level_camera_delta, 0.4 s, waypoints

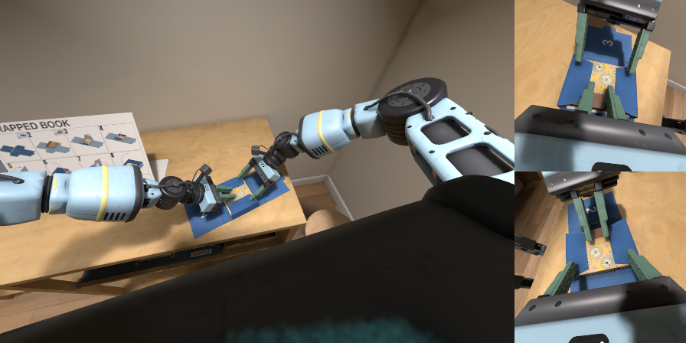R -39 531 340, -67 65 -35, -47 0 88, 92. L -96 533 313, 67 64 37, 47 2 -88, 22. Base. Camera 572, 0 79 61, 100 0 0

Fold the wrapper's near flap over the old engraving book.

R500503500500500500500 L503503495499500501501 B500500500
